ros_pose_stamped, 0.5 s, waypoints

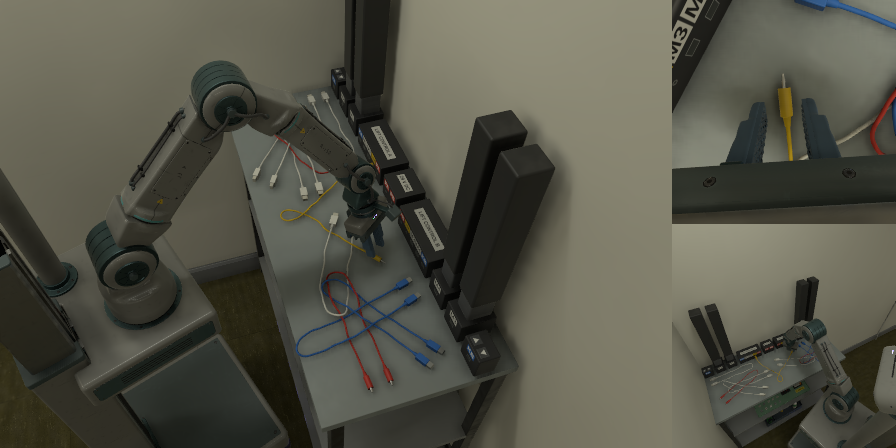R 562 -177 45, 9 -26 -96, -94 -33 0, 29. Base. Camera -1 -788 1168, 37 50 -78, 81 -59 0
pose: {position: {x: 0.5616, y: -0.1768, z: 0.0448}, orientation: {x: 0.807, y: -0.574, z: 0.116, w: 0.081}}
gripper: {position: 0.0289}
base: {forward: 0.0000, left: 0.0000, turn_left: 0.000}

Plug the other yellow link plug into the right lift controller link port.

pose: {position: {x: 0.5621, y: -0.1788, z: 0.0187}, orientation: {x: 0.812, y: -0.572, z: 0.095, w: 0.067}}
gripper: {position: 0.0246}
base: {forward: 0.0000, left: 0.0000, turn_left: -0.001}
